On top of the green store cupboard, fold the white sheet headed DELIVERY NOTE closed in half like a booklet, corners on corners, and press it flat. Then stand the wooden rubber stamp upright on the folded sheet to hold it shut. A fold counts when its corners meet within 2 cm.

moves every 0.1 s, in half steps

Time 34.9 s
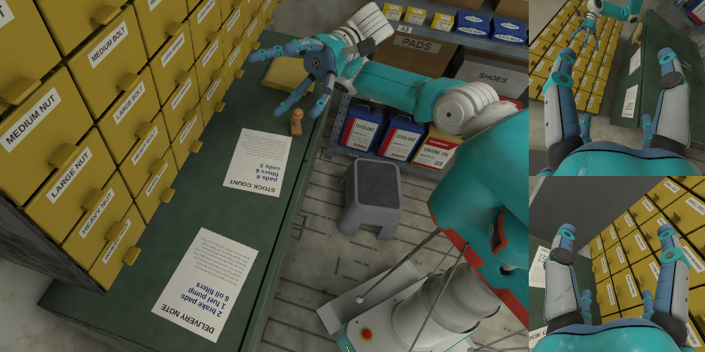C554 R511590364426508434433488573127t500427623i572500623m500572623r428500623e562644442 L563626251473508596592533523126t500573623i573500623m500427623r427500623e628670217

R503498501 L503498501
Ri502500499r498500499
Ri509500496r491500496
Ri512500494r488500494 L500496500
R500496500i520500488r480500488
hold
Ri513500490r487500490
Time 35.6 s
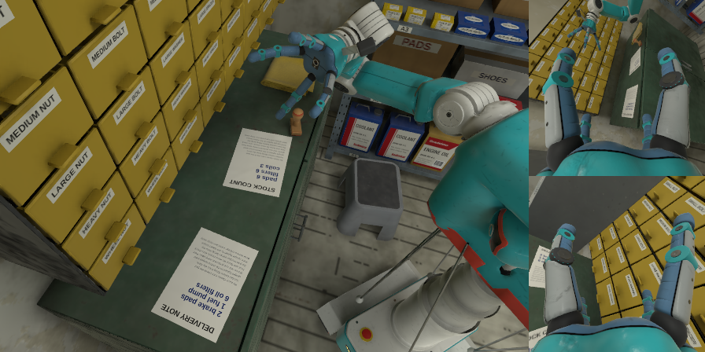C554 R511590364426508434433488573127t500427623i590500614m500572623r410500614e562644442 L562626251473508596592532523126t500573623i573500623m500427623r427500623e628669217

Ri506500495r494500495
hold
Rt500501500m500499500
R500504496506498500500t500509500m500491500
R495514487515496501500t500512500m500488500
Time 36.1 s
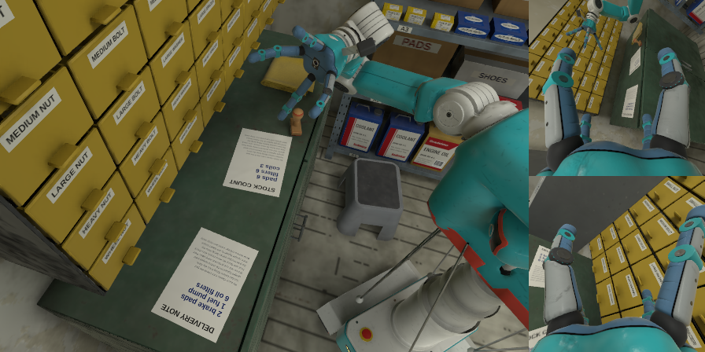C554 R511591363426509433433487573127t500429623i596500609m500570624r404500609e562643442 L562626251473508596592532523126t500573623i573500623m500427623r427500623e628669217

R490524478524494502500t500511500m500489500
R490530472531490503500t500509499m500490499
R488534468535490502500t500507500m500490500
R486534469537490501500t500505500m500489500
R488534468537490501500t500505500m500488500
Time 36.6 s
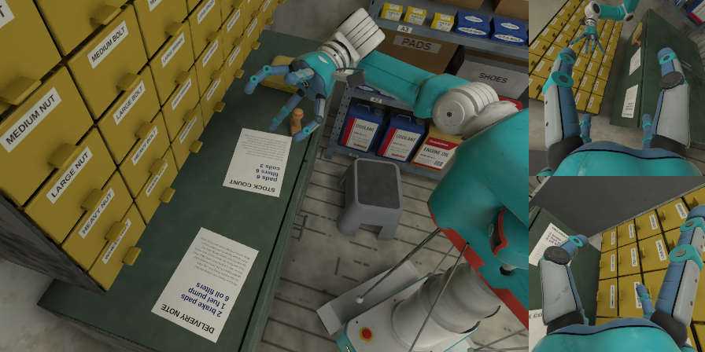C554 R507600355431527433428466560096t500445623i596500609m500553623r404500609e560633444 L562626251473508596592532523126t500573623i573500623m500427623r427500623e628669217

R487534466535490502500t500506500m500489500
R487536466535488502500t500507500m500489500
R488534468535488502500t500508500m500489500
R488534468535488502500t500508500m500495500
R486536467535486502500t500508500m500495500
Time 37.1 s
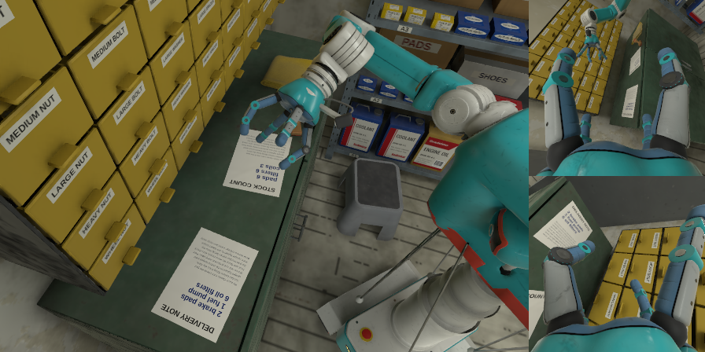C554 R504610346437548439424448538071t500454623i596500609m500538623r404500609e556616442 L562626251473508596592533523126t500573623i573500623m500427623r427500623e628669217

R486536467534484500500t500510500
R486536467534484500500t500504499m500491498
R487534466532482499500t500516496i498500502m500475492r502500502
R487534466532480499500t500504499i500500499m500495499r500500499
R486534467532480499500t500500501m500506502
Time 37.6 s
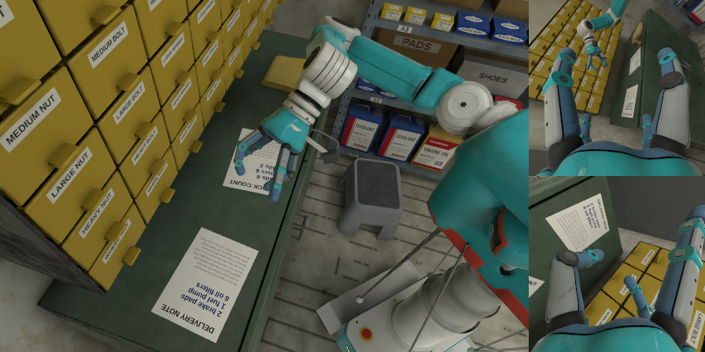C554 R500621337447566447420441507039t500470621i595500610m500522620r405500610e544616430 L562626251473508596592532523126t500573623i573500623m500427623r427500623e628669217

R486534467529480498500t500495502m500514504
R486534469528478496500i502500498r498500498
R488534468529478498500i502500498m500504500r498500498
R486534467529478498500i502500498r498500498
R484536468528478496500
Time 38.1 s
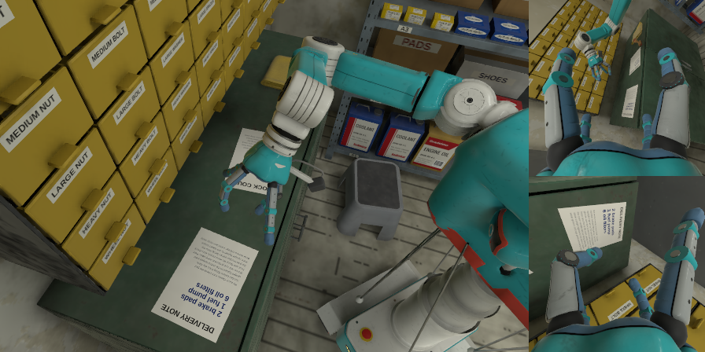C554 R496632328459581458420446474058t500465623i593500612m500535623r407500612e535618415 L562626251473508596592532523126t500573623i573500623m500427623r427500623e628669217

R483538470528476494500i502500498r498500498
R483540470526476495500i502500498r498500498
R481544471526474495500i502500498r498500498
R478544474526474495500i502500498r498500498
R476548475525474493500
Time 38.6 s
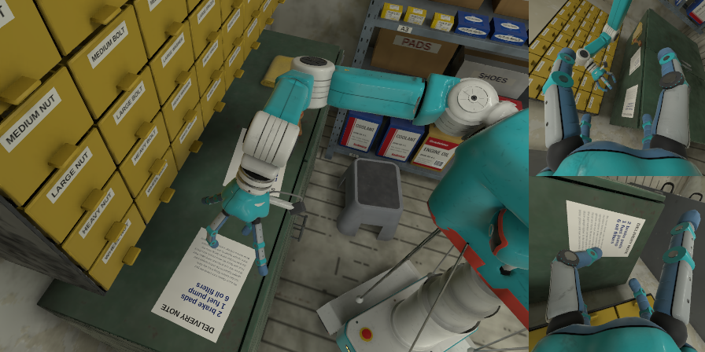C554 R490644320473592472427461443058t500465623i591500613m500535623r409500613e530620399 L562626251473508596592532523126t500573623i573500623m500427623r427500623e628669217

R475548477522474492500
R473550478522472490500i504500497r496500497
R471552481519472489500
R471554481519472489500
R471552481520472490500i503500497r497500497
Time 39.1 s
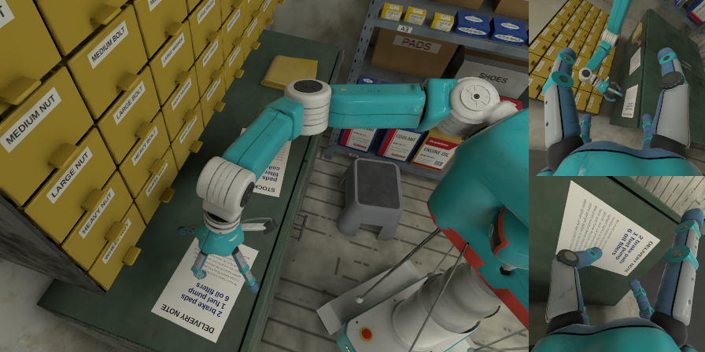C554 R484658315488598484441480422058t500465623i592500612m500535623r408500612e527622382 L562626251473508596592532523126t500573623i573500623m500427623r427500623e628669217

R474546482518474491500i503500497r497500497
R477542483516478492500i503500497r497500497
R480536486514480493500i502500498r498500498
R485528488511484494500
R491516493507490497500
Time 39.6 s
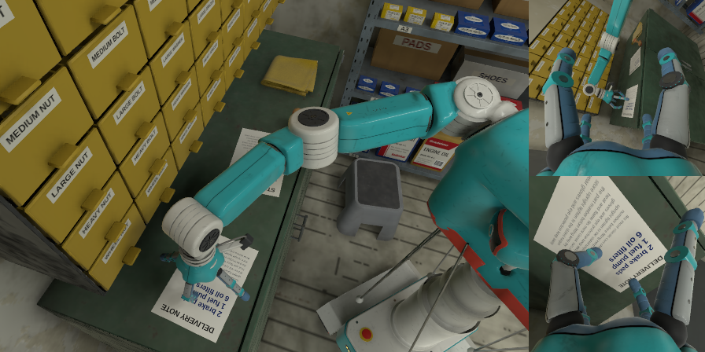C554 R477671311500600498460498409058t500465623i592500612m500535623r408500612e530622362 L562626251473508596592532523126t500573623i573500623m500427623r427500623e628669217

Ri502500498r498500498
Ri502500498r496500496
Ri502500498
hold
hold
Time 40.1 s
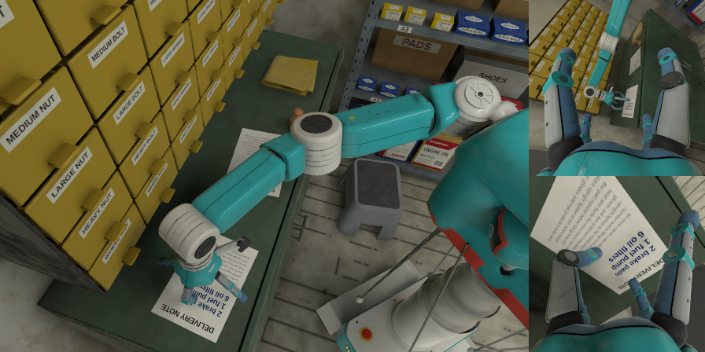C554 R477672310500600500461500408058t500465623i590500614m500535623r408500612e530622359 L562626251473508596592532523126t500573623i573500623m500427623r427500623e628669217

hold
R503494503
hold
hold
hold
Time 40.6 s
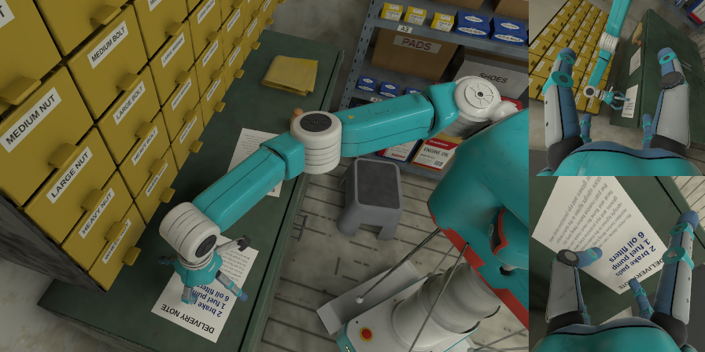C554 R477671311500600500461500408058t500465623i590500614m500535623r408500612e530622360 L562626251473508596592532523126t500573623i573500623m500427623r427500623e628669217

R505506507t500505500i506500495m500495500
R507516514500502500500
R507522519t500505500i506500495
R506522517t500504499i503500497m500494499
R504516511t500513496i499500500m500481494r498500498
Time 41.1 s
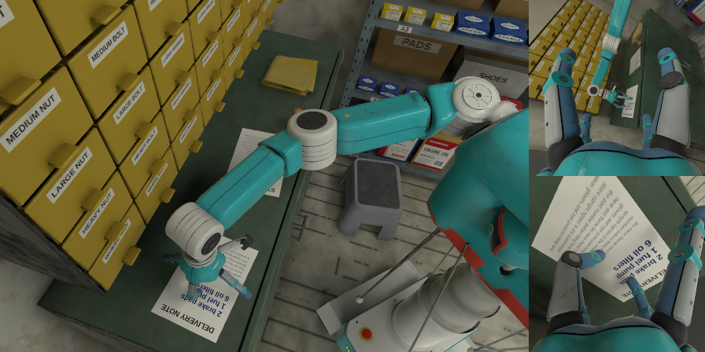C554 R478676313500600500460500408048t500470623i595500610m500531623r408500612e529626365 L562626251473508596592532523126t500573623i573500623m500427623r427500623e628669217

R503514507t500505499i500500499m500493498r496500496
R503510503t500497501i501500499m500503501r497500497
R503508501
hold
hold
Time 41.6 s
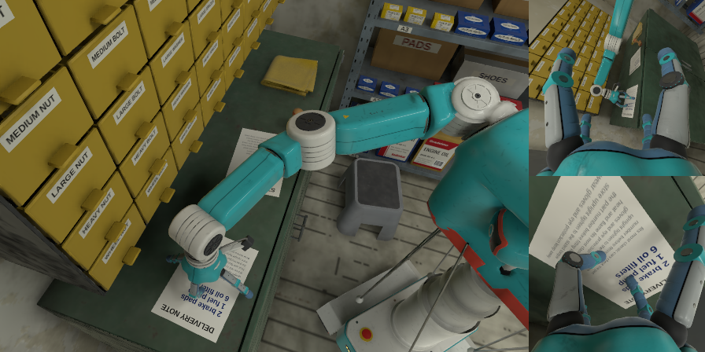C554 R478679315500600500460500408045t500471623i596500608m500528623r409500613e529628366 L562626251473508596592532523126t500573623i573500623m500427623r427500623e628669217

hold
hold
R501498502
R501504502
R501508502
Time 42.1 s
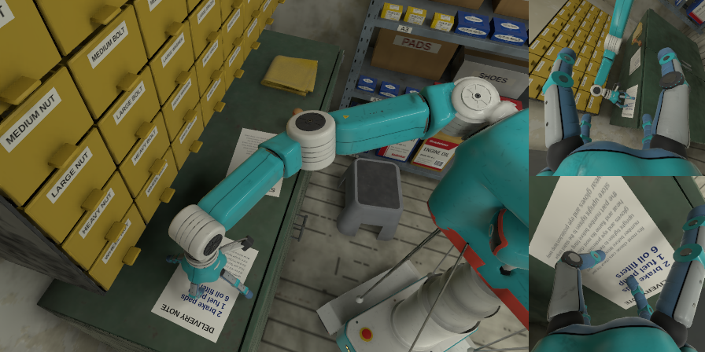C554 R478680315500600500460500408046t500470623i596500609m500529623r409500613e530628366 L562626251473508596592532523126t500573623i573500623m500427623r427500623e628669217

R500508500
R500506500
R503506501
R503508501t500501500
R503510501
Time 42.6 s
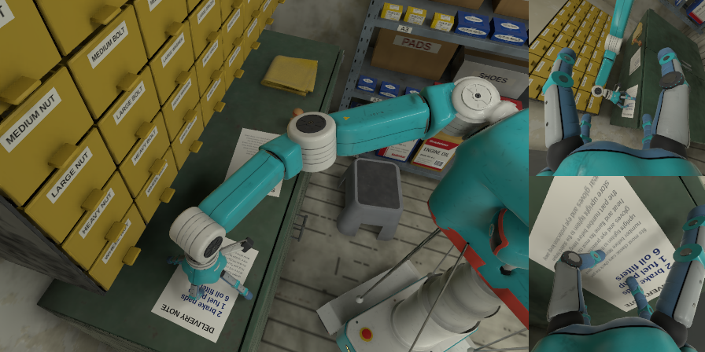C554 R478681315500600500460500408046t500470623i596500609m500529623r409500613e530629366 L563626251473508596592533523126t500573623i573500623m500427623r427500623e628669217

Rm500501501
hold
Rt500502500m500497500r495500496
Rt500506499i496500503m500492498r497500498
Rt500507498i495500504m500490497r501500501
R501508502i495500504m500492498r505500504
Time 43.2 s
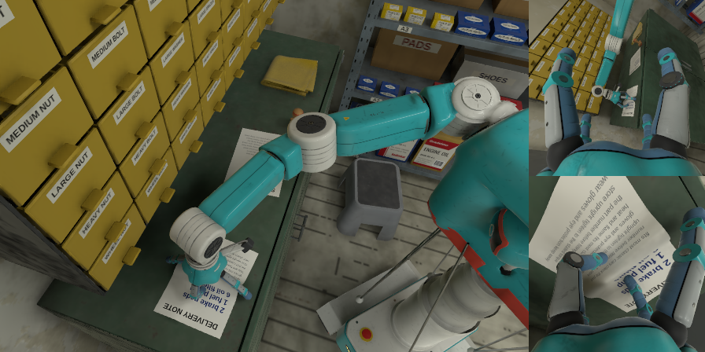C554 R478682315500600500460500408034t500475621i593500611m500522621r407500612e530629365 L563626251473508596592533523126t500573623i573500623m500427623r427500623e628669217

Rt500502500i495500504m500497500
Ri495500504m500501501
Rt500499502r501500500
Rt500498502i497500502m500503502r498500499
Ri501500500m500503502r497500497
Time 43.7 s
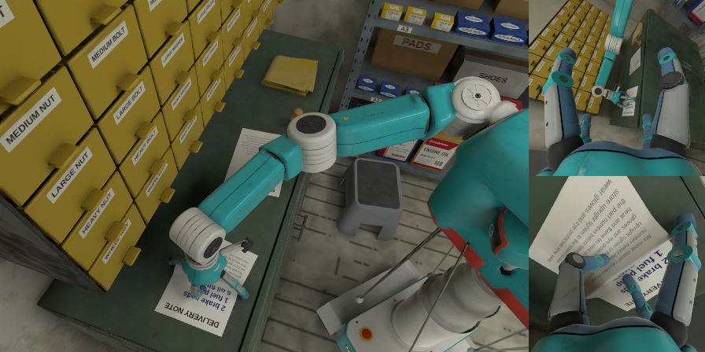C554 R478682315500600500460500408032t500477621i587500615m500521621r411500614e530629365 L563626251473508596592533523126t500573623i573500623m500427623r427500623e628669217

Ri502500498r498500499
R503508501i503500498m500503501r499500499
Ri503500497r498500498
Ri507500494m500502501r495500495
Rt500502500i506500495m500496499r497500497
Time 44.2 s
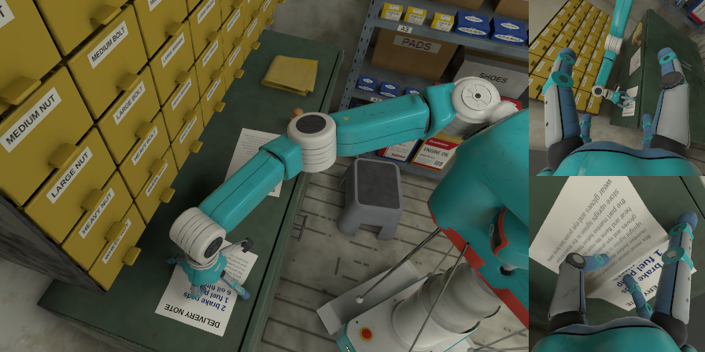C554 R478682315500600500460500408032t500477622i590500614m500522621r407500611e530629365 L563626251473508596592533523126t500573623i573500623m500427623r427500623e628669217

Rt500503500i502500498m500494499r503500503
Ri498500501r504500503
Rt500502500i497500502r505500504
Rt500502500i498500501m500497499r505500503
Rm500497499
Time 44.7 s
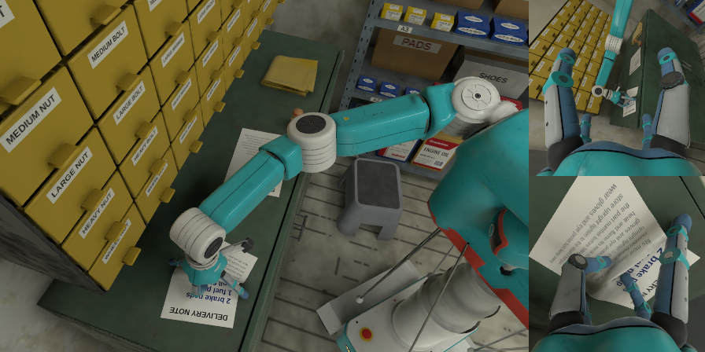C554 R478682315500600500460500408022t500481620i586500617m500516620r415500617e530629365 L563626251473508596592533523126t500573623i573500623m500427623r427500623e628669217

R500508500i501500499
Rm500498500r498500498
Rt500500501
Ri503500498
Rt500500501m500499500
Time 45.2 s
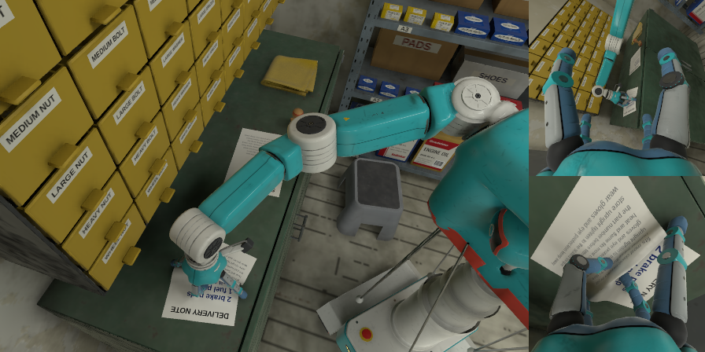C554 R478682315500600500460500408017t500483620i584500618m500514620r417500619e530629365 L563626251473508596592533523126t500573623i573500623m500427623r427500623e628669217

Rt500500501
Rm500499500
R500500500
R501502502m500500501
hold
R503502501i503500498r495500497
Rt500499501
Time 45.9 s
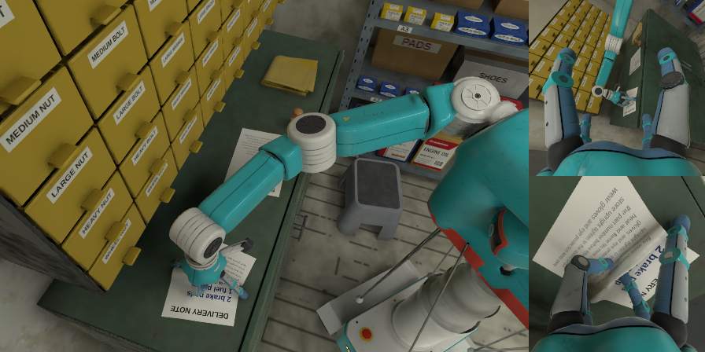C554 R478682315500600500460500408016t500484620i585500617m500513620r417500619e530629365 L563626251473508596592533523126t500573623i573500623m500427623r427500623e628669217

R503500501
hold
R501498502t500500501r498500498
Rm500499500
hold
R503496501r497500498
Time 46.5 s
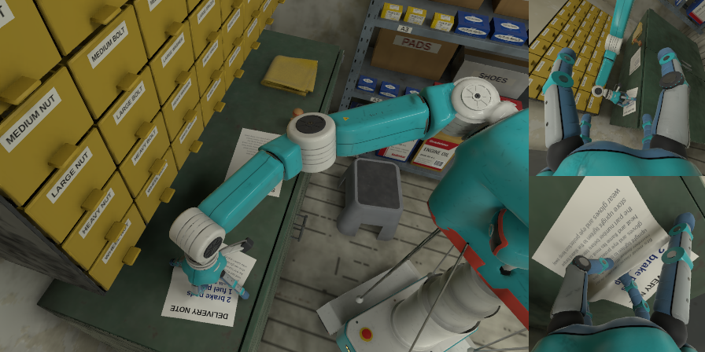C554 R478682315500600500460500408015t500485621i588500616m500513620r415500618e530629366 L562626251473508596592532523126t500573623i573500623m500427623r427500623e628669217

hold
R501494502i501500499m500499500
R501492502t500501500
R500492500
R502492499m500499500
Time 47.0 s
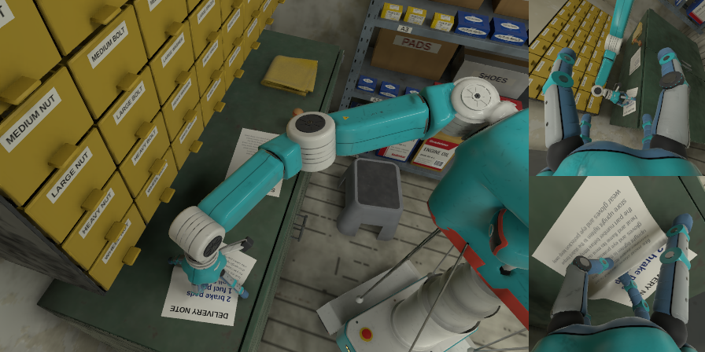C554 R478681315500600500460500408014t500485621i586500617m500512620r412500615e530628366 L562626251473508596592532523126t500573623i573500623m500427623r427500623e628669217

R502492499
R501490502t500501500m500499500
R503488501
R506482500m500499500
R510474498
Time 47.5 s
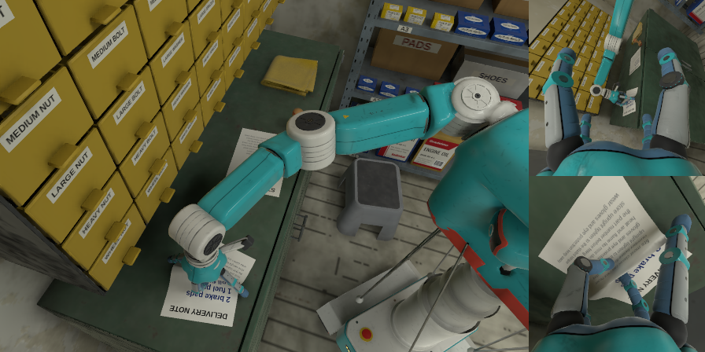C554 R478679315500600500460500408012t500486621i586500617m500511621r412500615e529627366 L562626251473508596592532523126t500573623i573500623m500427623r427500623e628669217

R512466498500502500500t500501500m500499500
R514456497497504503500
R514446497490508508500m500499500
R515440499484512514500t500501500m500498500
R515436501479516518500
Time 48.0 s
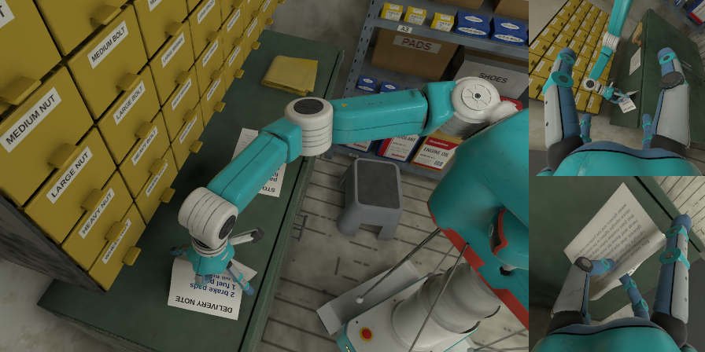C554 R481667313493600494455492411010t500487621i586500617m500510621r412500615e528624374 L562626251473508596592532523126t500573623i573500623m500427623r427500623e628669217

R513442500476518522500t500501500
R506452498474518522500t500501500m500498499
R497466499474518522500
R492478501474518522500t500501500e505508547
R487486500474516522500t500501500e505510543
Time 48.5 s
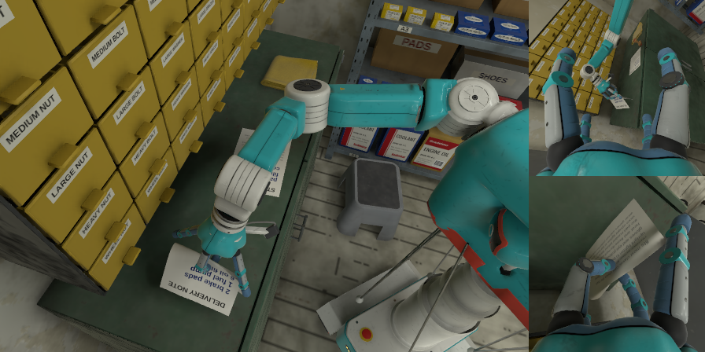C554 R481656313472593477446465423007t500488621i586500617m500508620r412500615e528625389 L562626251473508596592532523126t500573623i573500623m500427623r427500623e628669217

R485492499476516522500
R483498500475518520500t500501500
R479500501474518522500m500499500
R479504501474518522500
R478504499474518522500
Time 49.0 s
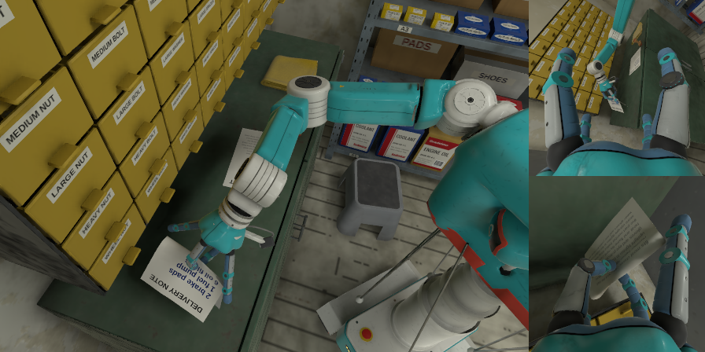C554 R474656313447576463446436446006t500489621i586500617m500508620r412500615e531631398 L562626251473508596592532523126t500573623i573500623m500427623r427500623e628669217

R478504498474518522500t500501500m500499500
R478504499476518522500
R481506501478516521500
R483504500479514518500t500501500m500499500
R485502499482512515500
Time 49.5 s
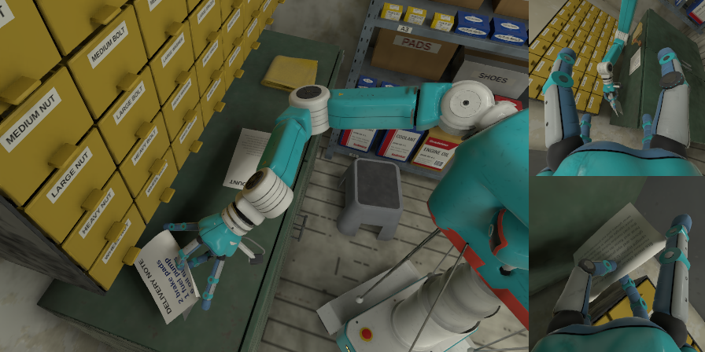C554 R468658312427555459453417470004t500490621i586500617m500507620r412500615e534641401 L562626251473508596592532523126t500573623i573500623m500427623r427500623e628670217

R487500499486510514500m500499500
R492500501491508510500t500501500m500498500e504512499
hold
hold
Rt500502499m500498499
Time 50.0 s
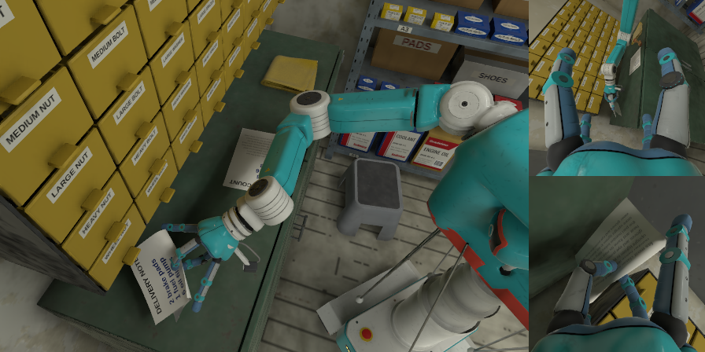C554 R465658312421547460458412479002t500491621i586500617m500505620r412500615e535644400 L562626251473508596592532523126t500573623i573500623m500427623r427500623e628670217

hold
hold
Rt500501500
hold
hold
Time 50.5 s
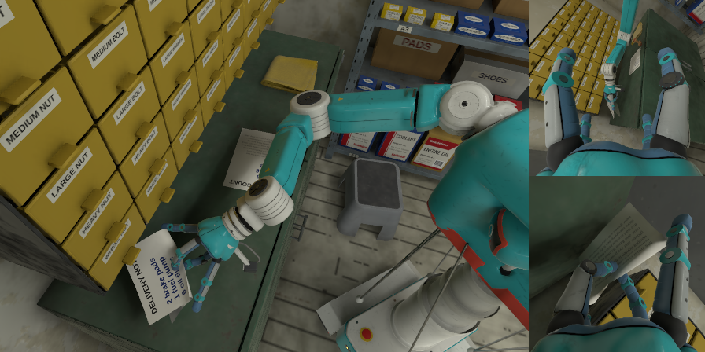C554 R465658312421547460458412479000t500491621i586500617m500505620r412500615e535644400 L562626251473508596592532523126t500573623i573500623m500427623r427500623e628670217

hold
hold
hold
R508506504499500503500
R515518507496500506500
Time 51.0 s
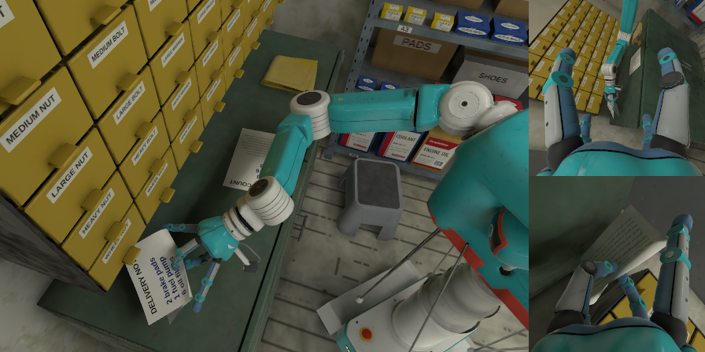C554 R466658312421546460459411479000t500492621i587500616m500505620r412500615e535644401 L562626251473508596592532523126t500573623i573500623m500427623r427500623e628670217

R521526511495500508500
R523526511495500508500
R523530511498500507500
R521532509499500503500
R516532509501500497500
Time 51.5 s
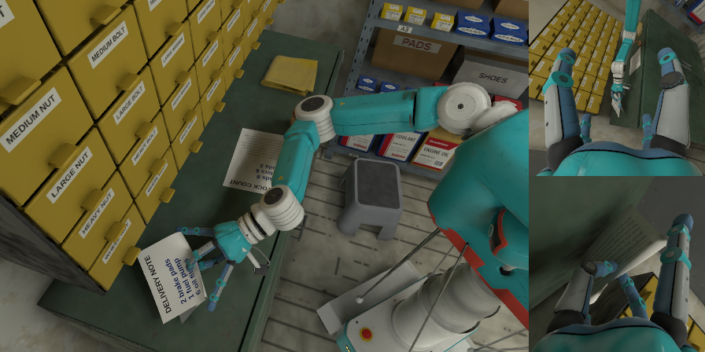C554 R471667315418541459464409482000t500492621i587500616m500505620r412500615e540652405 L562626251473508596592532523126t500573623i573500623m500427623r427500623e628670217

R511530507504500492500
R508528504505500490500
R508524504507500489500
R505518502507500489500
R503514503505500492500m500499500
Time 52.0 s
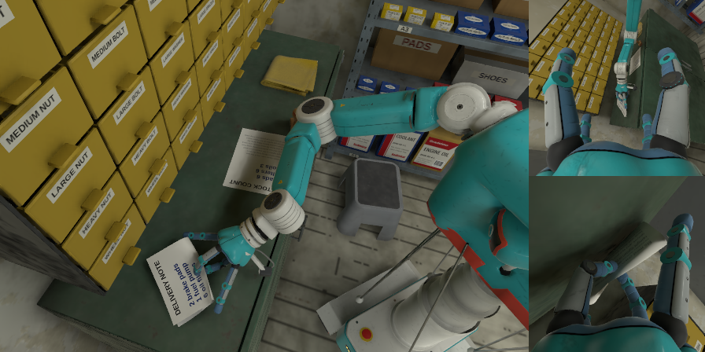C554 R473675316423550461456413478000t500492621i587500616m500505620r412500615e540653405 L562626251473508596592532523126t500573623i573500623m500427623r427500623e628670217

Rt500493501i504500497m500507502r498500498
Rt500479503m500523504r496500497
R500494500t500472502i508500493m500533503
Rt500475500i506500495m500529501r495500496
R500494500501500497500i506500495
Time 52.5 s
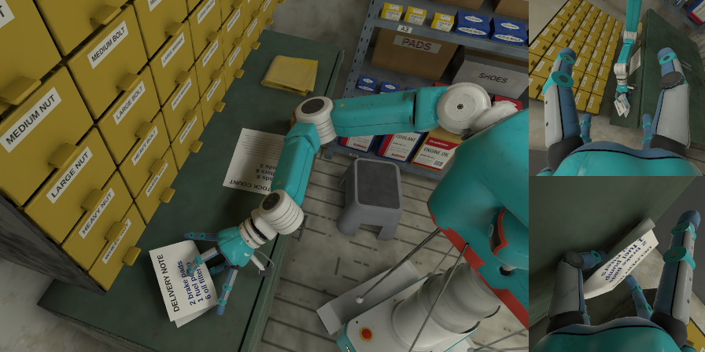C554 R473676316423551461454414477050t500468624i591500613m500531624r409500613e540653405 L562626251473508596592532523126t500573623i573500623m500427623r427500623e628670217

R503494501502500493500r497500497
R503496501505500490500t500494501r497500497
R501496502508500486500t500494501i502500498r497500497
R503496503510500481500t500494501r495500496
R503498503511500479500t500494500
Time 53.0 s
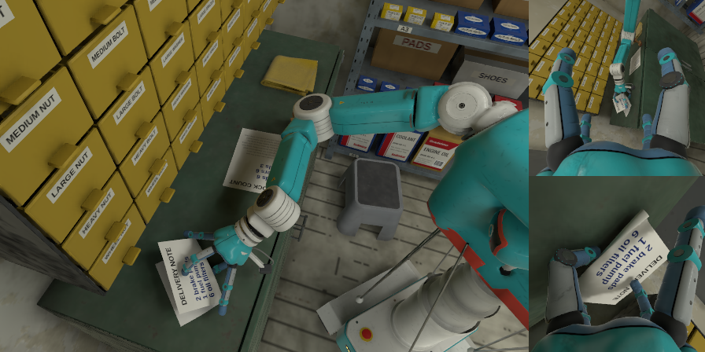C554 R473675316430561464445421472065t500462623i595500610m500539623r408500613e537649403 L562626251473508596592532523126t500573623i573500623m500427623r427500623e628670217

R503498503512500476500i502500498e483468483
R505498502514500475500
R506496504514500475500t500495501
R506496504514500474500t500497501
R506496504514500475500
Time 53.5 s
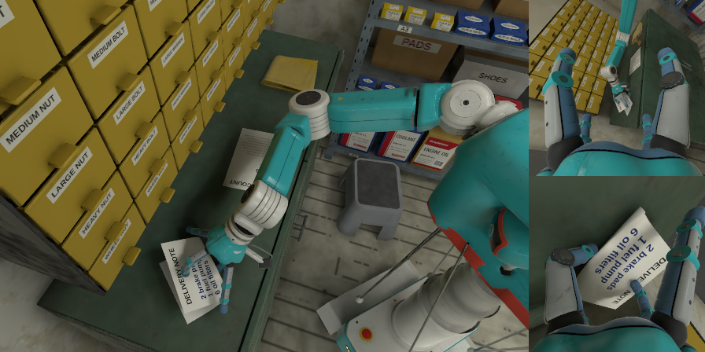C554 R475676317447580473428440464069t500457623i594500610m500539623r404500609e533641398 L562626251473508596592532523126t500573623i573500623m500427623r427500623e628669217

R508494505512500476500i502500498m500499500
R511490507511500479500t500506499i500500499m500493499r501500501
R511488507510500481500t500503499i502500498m500501500r499500499
R510484505509500484500t500503500i502500498m500496500r500500499
R510480505506500487500m500504500r499500499
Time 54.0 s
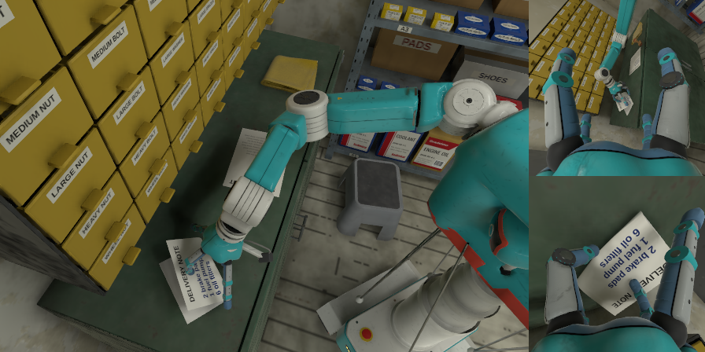C554 R478674319464591481419459458065t500460623i593500611m500537623r405500609e531637393 L562626251473508596592532523126t500573623i573500623m500427623r427500623e628669217

R511472507504500494500m500502500
R512466508
R511466507500502500500
R508472504
R503482503r498500498
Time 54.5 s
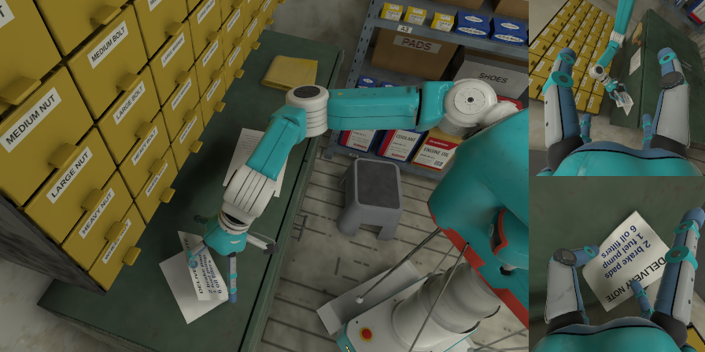C554 R481667320467593483417462458066t500460623i593500611m500539623r405500610e530633393 L562626251473508596592532523126t500573623i573500623m500427623r427500623e628669217

hold
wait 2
Rt500499500i502500498m500502501r499500499
Rt500491502i498500501m500510502r503500502
Rt500480502i489500507m500518502r512500508
Rt500473501i483500510m500528501r518500511
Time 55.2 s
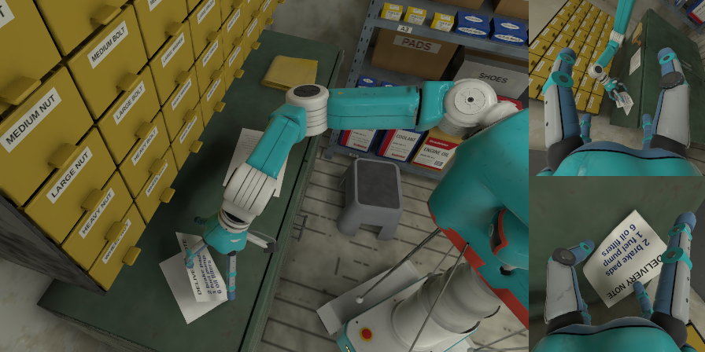C554 R481666320466593483417462458090t500447626i586500617m500550625r414500617e530633393 L562626251473508596592532523126t500573623i573500623m500427623r427500623e628669217

Rt500478499i486500508m500526499r516500509
Rt500487498m500518498r509500504
Rt500494498i498500500r502500500
Rt500496499i500500499r500500499
Rt500497499i500500499r500500499
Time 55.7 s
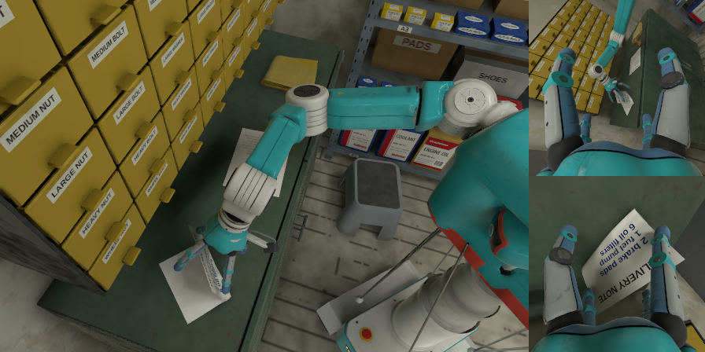C554 R481666320466593483417462458127t500428624i569500626m500573624r431500626e530633393 L562626251473508596592532523126t500573623i573500623m500427623r427500623e628669217

Ri500500499r500500499
R500492500497504499500t500503501i500500499m500497501r500500499
R497484499495514498500t500506501i497500499m500492502r503500499
R495476498490522497500t500502500i503500497m500497500r496500497
R492474496488528496500t500504501i498500499m500494502r502500499
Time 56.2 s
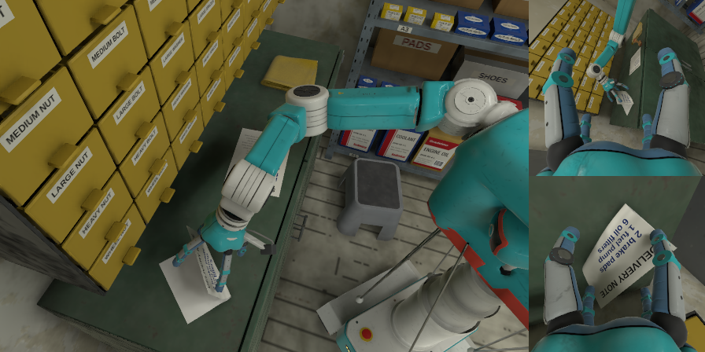C554 R480663320466592482412462470123t500431624i565500626m500567625r435500626e530632392 L562626251473508596592532523126t500573623i573500623m500427623r427500623e628669217

R490480495485532495500t500498499i507500496m500503498r493500496
R486488492485534495500t500498499
R482494492486532497500m500504498
R480496492486532497500
R482500492485534495500
